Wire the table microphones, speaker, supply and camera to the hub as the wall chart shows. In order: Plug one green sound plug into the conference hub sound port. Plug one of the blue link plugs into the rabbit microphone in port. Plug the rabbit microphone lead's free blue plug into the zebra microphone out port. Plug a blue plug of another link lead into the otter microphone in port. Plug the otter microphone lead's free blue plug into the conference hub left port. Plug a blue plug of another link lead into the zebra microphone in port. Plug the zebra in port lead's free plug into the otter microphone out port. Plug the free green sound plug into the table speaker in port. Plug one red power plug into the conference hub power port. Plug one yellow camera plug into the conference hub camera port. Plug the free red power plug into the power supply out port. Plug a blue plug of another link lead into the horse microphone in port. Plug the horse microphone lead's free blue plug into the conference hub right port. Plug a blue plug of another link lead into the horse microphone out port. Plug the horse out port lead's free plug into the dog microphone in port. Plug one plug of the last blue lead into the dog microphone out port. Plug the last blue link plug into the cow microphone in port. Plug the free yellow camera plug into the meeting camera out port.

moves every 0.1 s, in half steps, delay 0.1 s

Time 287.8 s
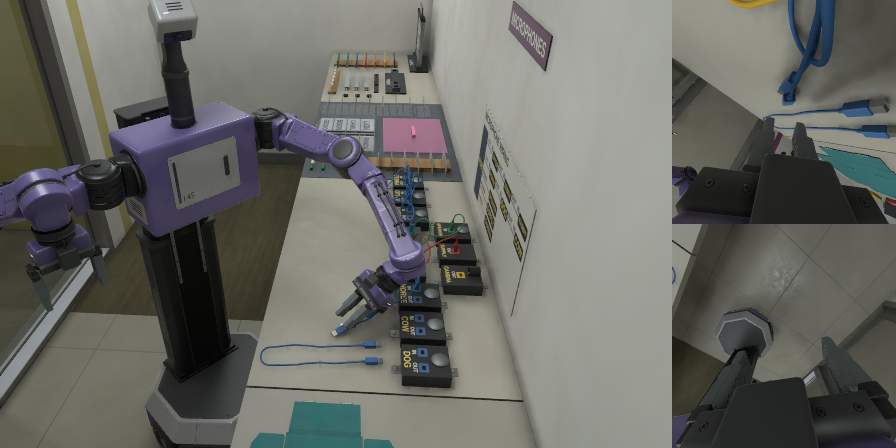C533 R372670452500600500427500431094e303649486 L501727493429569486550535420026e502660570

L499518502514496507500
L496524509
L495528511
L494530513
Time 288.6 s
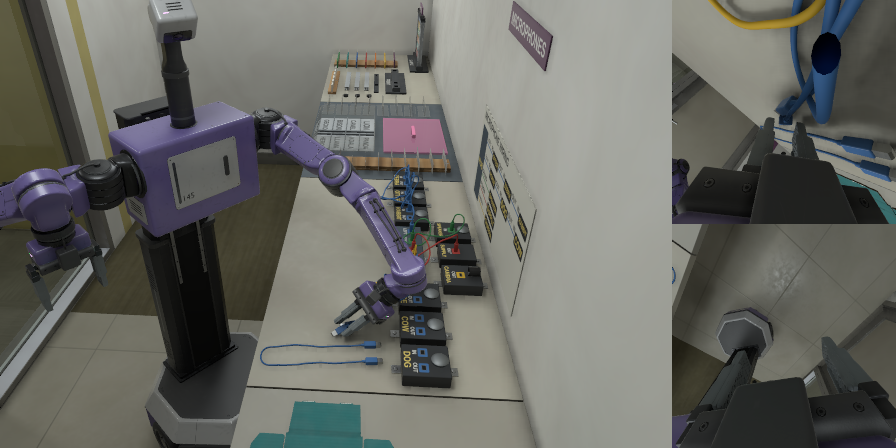C533 R372670452500600500427500431094e303649486 L500734495427567489550541424026e499667568

hold
hold
hold
hold
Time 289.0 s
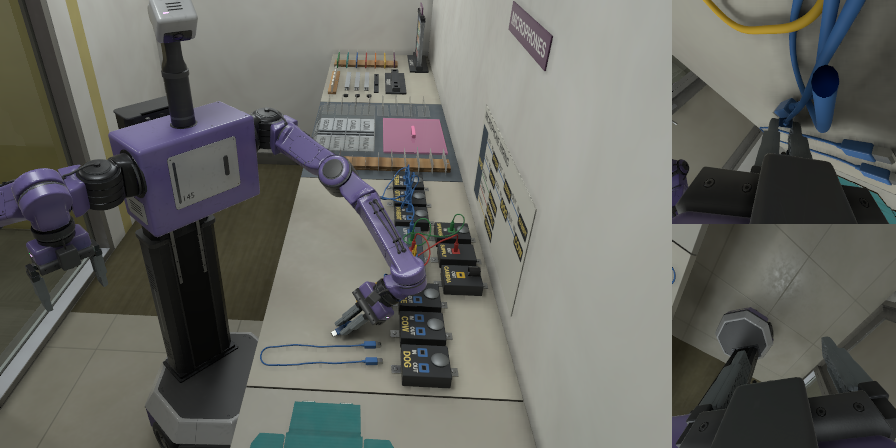C533 R372670452500600500427500431094e303649486 L500734495427567489550541424015e499667568

hold
L498490499
L492480497
L474474488
L452476478
L428478465
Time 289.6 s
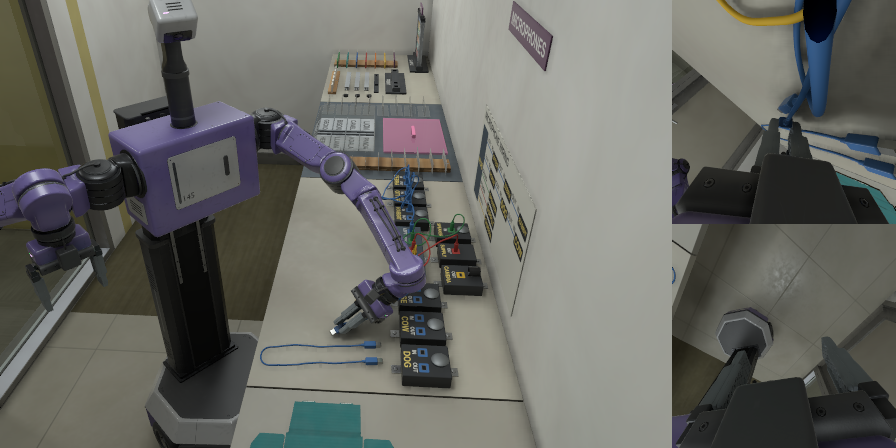C533 R372670452500600500427500431094e303649486 L498732494427567489550541424015e501663569

L416476457e493472488
L426460463499502497500
L449442476497502493500
L492428497493508481500
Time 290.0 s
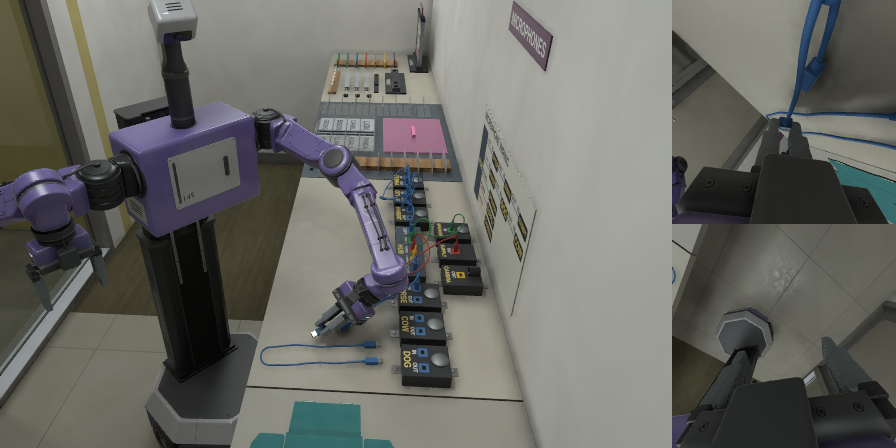C533 R372670452500600500427500431094e303649485 L485727488428568489550541423015e500656568

L528430519490512467500
L563448539486520448500
L586472551483528434500e518394550
L600490559484534425500e509400549
